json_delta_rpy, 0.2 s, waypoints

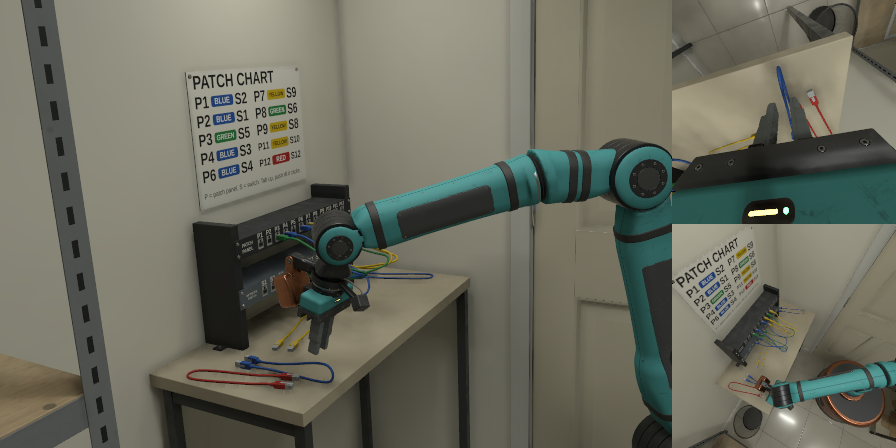R 612 452 79, 25 2 -97, -6 100 0, 18. Camera -175 1374 599, 60 -76 -23, -79 -61 -6

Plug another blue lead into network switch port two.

{"arm": {"position": {"x": 1.1, "y": 0.5, "z": -32.1}, "rotation": {"roll": -0.1, "pitch": -0.1, "yaw": 0.0}, "grip": 0.13}}
